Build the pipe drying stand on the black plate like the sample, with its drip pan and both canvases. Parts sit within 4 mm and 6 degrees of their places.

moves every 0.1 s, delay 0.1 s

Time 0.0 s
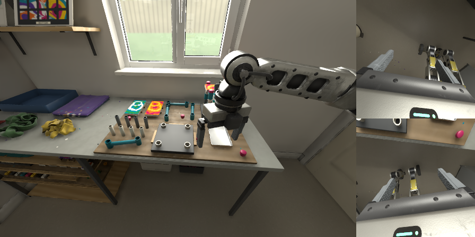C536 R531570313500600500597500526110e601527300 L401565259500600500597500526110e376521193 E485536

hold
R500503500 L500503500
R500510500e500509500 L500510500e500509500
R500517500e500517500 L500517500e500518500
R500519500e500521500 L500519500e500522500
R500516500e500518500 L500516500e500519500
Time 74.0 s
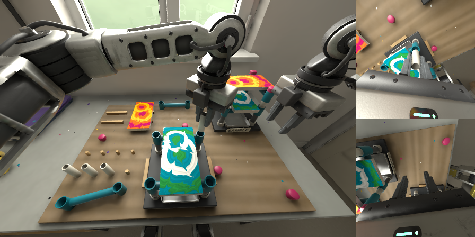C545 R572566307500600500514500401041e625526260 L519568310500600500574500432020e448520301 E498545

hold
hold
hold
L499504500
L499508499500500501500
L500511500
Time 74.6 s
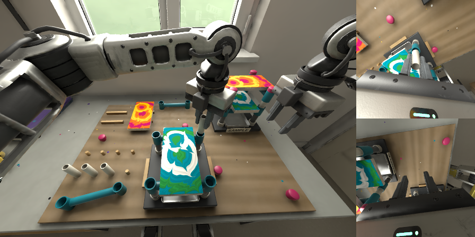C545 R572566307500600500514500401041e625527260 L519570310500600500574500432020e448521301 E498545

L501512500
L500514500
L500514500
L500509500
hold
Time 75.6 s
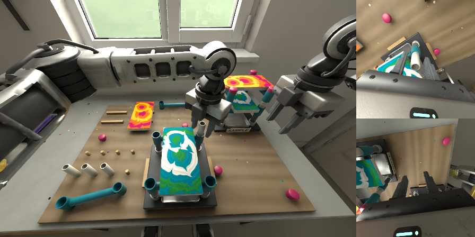C545 R572566307500600500514500401041e625527260 L519577310500600499574500432044e448525302 E498545

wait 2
L500491500
L499481500
L497471499
L493468498500499500500
L484477496499493500500
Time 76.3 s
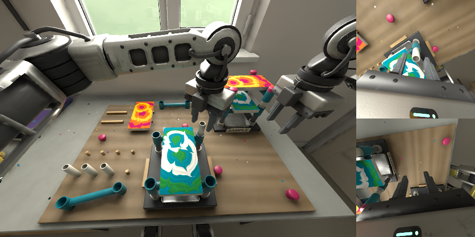C545 R572566307500600500514500401041e625527260 L517565310500600499574500433044e446519301 E498545

L474490493498486500500e476493499
L462502490497481501500e464500498
L455511487496478501500e454505495
L452515486495477500500
L451514486496477500500
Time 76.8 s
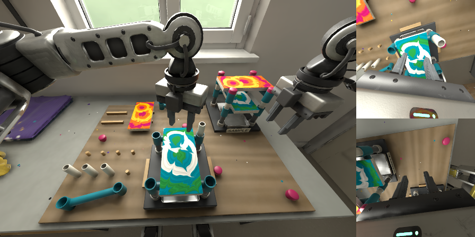C545 R572566306500600500514500401041e625527260 L497567304501600494593497463044e425520298 E498545

L451513486496477501500
L452513487495477501500
L452514487495477501500
L452514487496477501500
L452513487496477501500
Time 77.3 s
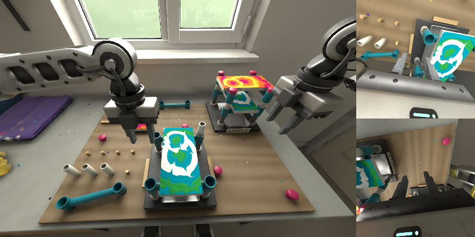C545 R572566307500600500514500401041e625527260 L470575296505599487600496508044e398526285 E498545

L452513487496478501500e457505458
L453514487496478501500
L454514488496478501500
L462516490496481500500
L473519492497486500500
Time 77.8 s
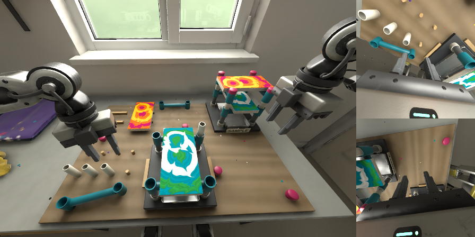C545 R572566307500600500514500401041e625527260 L445583289511598483588499548044e378531260 E498545

L485521496499492501500
L493519499
L498511500
L499504500
hold
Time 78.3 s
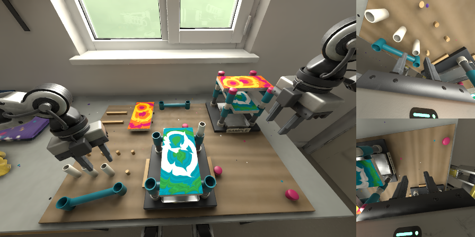C545 R572566307500600500514500401041e625527260 L440591288511598483584500554044e376533255 E498545

hold
hold
L501508500
L501517500
L500521500
L500522500
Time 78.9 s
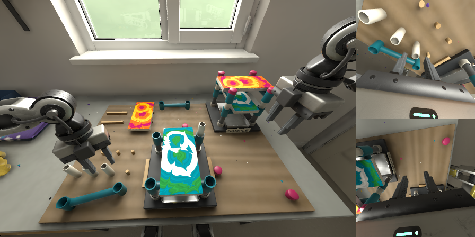C545 R572566307500600500514500401041e625527260 L441597288511598483584500554044e376535256 E498545

L500521500
L500517500
L500509500
hold
hold
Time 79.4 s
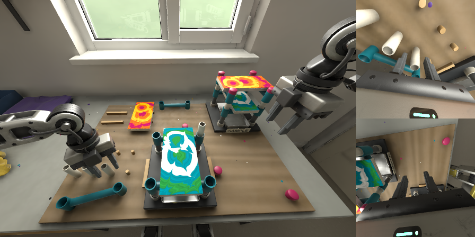C545 R572566307500600500514500401041e625527260 L441604288511598483584500554044e377537256 E498545

L500500500500500500460
L500500500500500500460
L500500500500500500470
hold
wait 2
L500491500
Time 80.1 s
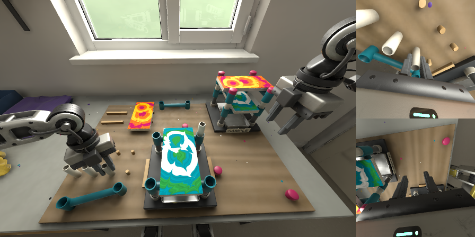C545 R572566307500600500514500401041e625527260 L441604288511598483584500554021e377537256 E498545

L500481500
L503470500
L507463499e500485504
L517463496
L529466494
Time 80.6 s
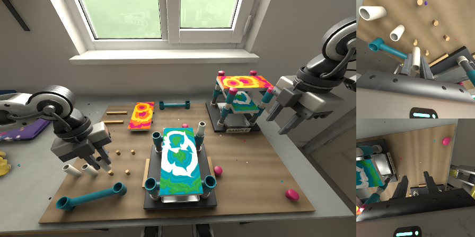C545 R572566307500600500514500401041e625527260 L444587287511598483584500554021e377531258 E498545

L537469493
L541471492
L543472491
L544473491
L545475491e536481535
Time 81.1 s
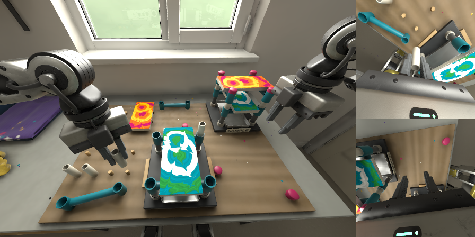C545 R572566307500600500514500401041e625527260 L467571283510598483585500553021e391524278 E498545

L547478491e540480533
L548482490e545481530
L549486490e548483526
L550490490e550485522
L551493490
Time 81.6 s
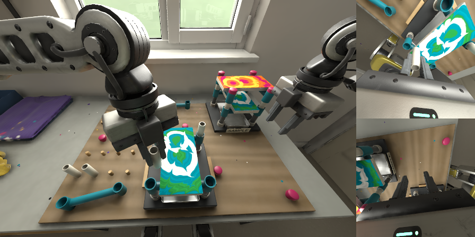C545 R572566307500600500514500401041e625527260 L494562277510598482584501554021e417514294 E498545

L551496490
L550499490
L543506491
L534513493
L520518497
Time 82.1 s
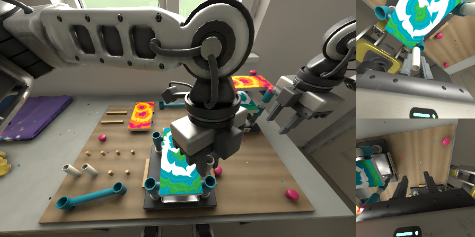C545 R572566307500600500514500401041e625527260 L519563272510598483584501554021e443512300 E498545

L508518499
L501511500
L499504500
hold
L500500500
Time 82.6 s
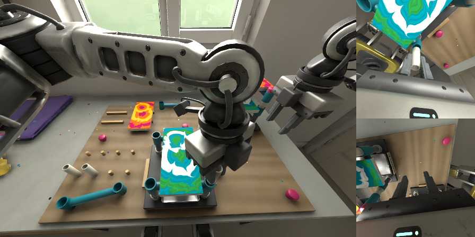C545 R572566307500600500514500401041e625527260 L521568272511598483584500554021e445514300 E498545

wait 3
L500503500
L501508501
L501511501
L500513500
L500514500
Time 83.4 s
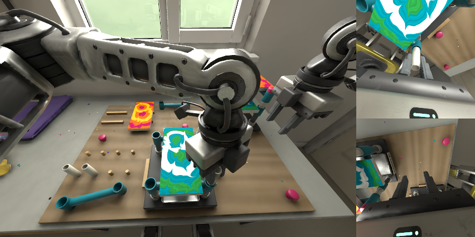C545 R572566307500600500514500401041e625527260 L521572272511598483584500554021e445517301 E498545

L500514500
L500509500
hold
hold
L500502500500500500523
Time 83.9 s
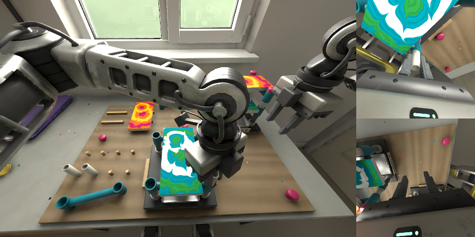C545 R572566307500600500514500401041e625527260 L521576272511598483584500554021e446518301 E498545

hold
hold
hold
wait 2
R499491501500500500490 L500491500
R497483503 L500481500
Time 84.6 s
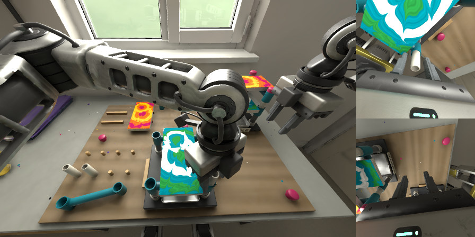C545 R572566307500600500514500401041e625526261 L521576272511598483585500553044e445518301 E498545

R489484510501500501500 L497472501e496484497
R481491518503500502500 L492467502500501500500e491481496
R472503526505500502500 L481476503501504500500
R466512532505501503500 L469491505502508501500
R463516534505501504500 L458502507503511501500
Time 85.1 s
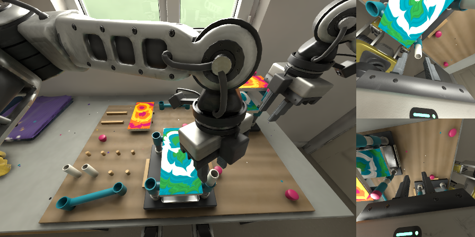C545 R562562316497600505514505401031e618525273 L515563273510598484587499550044e437512299 E498545

R462516534506501504500 L452509508503512501500
R462516535506501503500 L450512508503512501500
R463516535506500503500 L449512508503512501500
R463517535506500504500 L449512508503512501500
R463516535507501504500e473505523 L450512508503511501500e452511476
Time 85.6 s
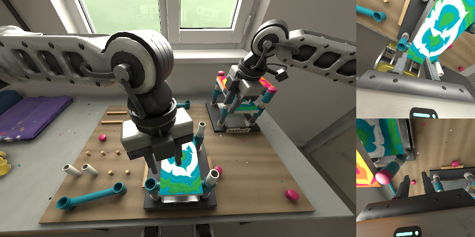C545 R541571335491598515512516402031e604528289 L488568277506599488596498529044e411519292 E498545

R463516535507501504500e471504522 L450512509503511501500e452509470
R463515535506501504500 L450511509503512501500
R463516535506501503500 L450511509503512501500
R463516535507500503500 L450511508503512501500
R463515535507500504500 L450512508503512501500
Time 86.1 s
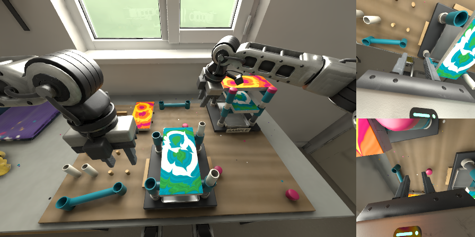C545 R521579354485596525509527404031e586532300 L460575282503600493600497507044e385526272 E498545

R463515535506501504500 L450512509503512501500
R463516535506501504500 L450511509504512501500
R464516534506501503500 L451512509504512501500
R469519530506500503500 L458516507503511501500
R475523524505500503500 L466519506502509501500
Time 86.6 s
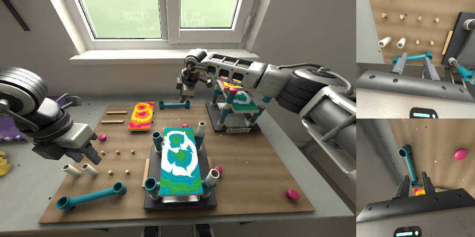C545 R500588373479591535506537407031e564538306 L433582287501600498599499484044e372530244 E498545

R486523515 L480520504
R495520507 L492519501
R500512503 L498511500
R501504501501500500500 L500503500
R500500500
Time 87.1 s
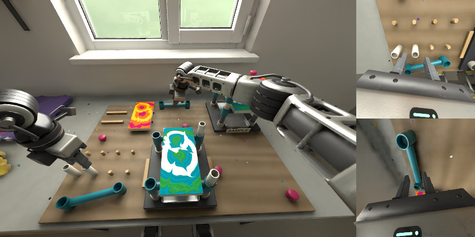C545 R495597378477590538505540409031e557542306 L425590288500600500598500478044e371532239 E498545

hold
hold
R500507502
R501514505500501501500
R500518507
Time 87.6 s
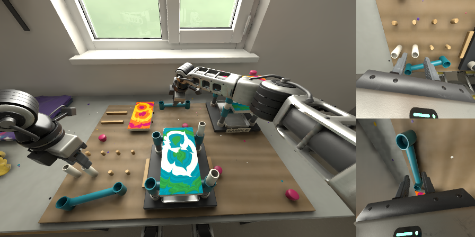C545 R495600379477589539505541409031e556544306 L425590288500600500598500479044e371532240 E498545

R500518508
R500517507
R500513506
R499508503
hold
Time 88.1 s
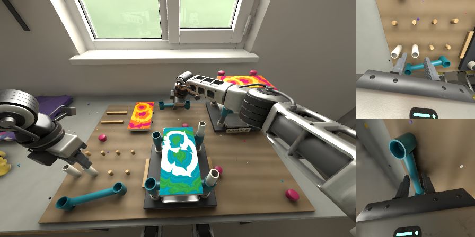C545 R495608382477589539504541409031e550548305 L425590288500600500598500479044e371532240 E498545

hold
R500499500500500500468
hold
hold
hold
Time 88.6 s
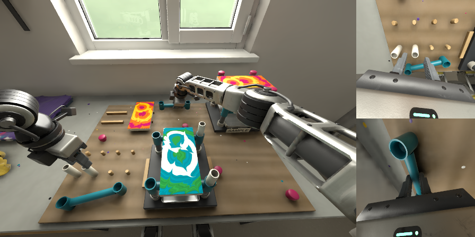C545 R495608383477589539504541409020e550547305 L425590288500600500598500479044e371532240 E498545

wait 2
R500491500
R501481498
R503471491500496500500 L500500500
R506466483500491500500
R510466472500485500500
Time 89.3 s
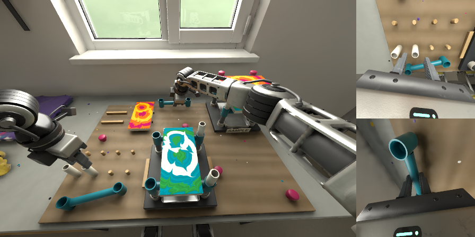C545 R495599380475589538508541409020e559542306 L425590288500600500598500479044e372532240 E498545

R512469463499478500500
R513471458499476500500
R513472457500476500500
R513474456499477500500
R513474456499478500500
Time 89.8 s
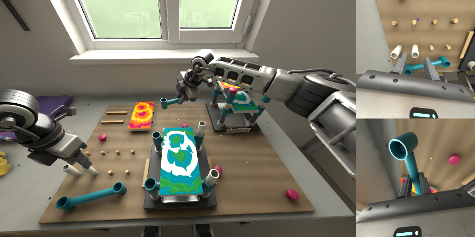C545 R502582359462589526543542420020e583537302 L425590288500600500598500479044e371532240 E498545

R513475455500477500500
R512477453499476500500
R511478452499476499500
R511479451499476499500
R511480451499476500500
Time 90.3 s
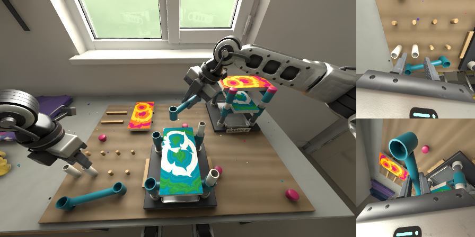C545 R509569333456589508573541445020e597533295 L425590288500600500598500479044e371532240 E498545

R511480451500476501500
R512480451500477500500
R512481451499477500500e513491491
R511481452499477500500
R511483454499477500500
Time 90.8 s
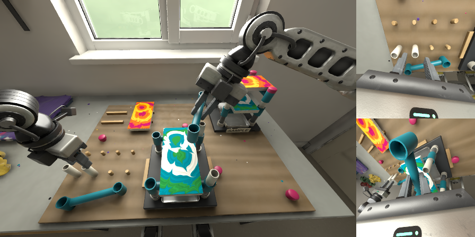C545 R515559306457589488589541482020e605530289 L425590288500600500598500479044e371532240 E498545

R509492463499482500500
R506503474499488500500
R504512485499493500500
R502516494
R500511498
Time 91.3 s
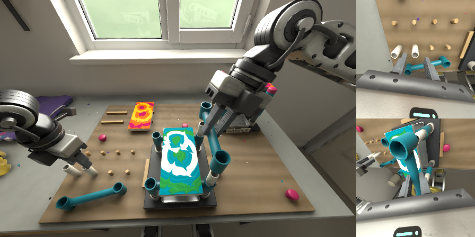C545 R519559291461589478591541504020e607532286 L425590288500600500598500479044e371532240 E498545

hold
hold
hold
hold
R500503500 L500509500500501500500
R499508500 L500518500
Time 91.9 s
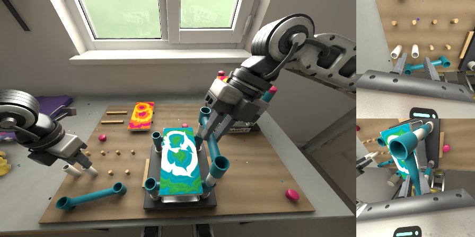C545 R519561291461589477591541504020e607533286 L425591288500600500598500478044e371532240 E498545

R499511500 L499522500
R500513500 L499523500
R500514500 L500521500
R500514500 L500517500
R501514500 L500510500
